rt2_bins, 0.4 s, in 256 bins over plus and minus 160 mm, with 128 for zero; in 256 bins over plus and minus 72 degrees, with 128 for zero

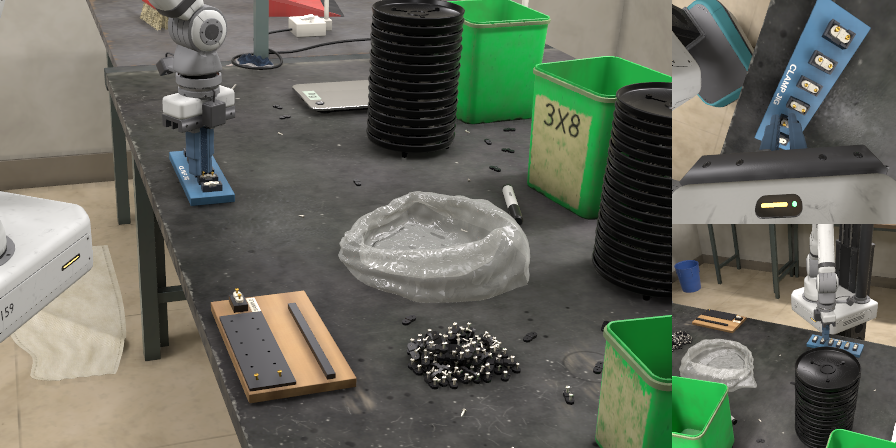R 273 344 803, 0 -1 -100, 40 92 -1, 12. Camera 919 -1003 1385, -27 87 -42, 95 31 3

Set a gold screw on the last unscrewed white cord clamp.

0 139 111 148 128 127 142 228
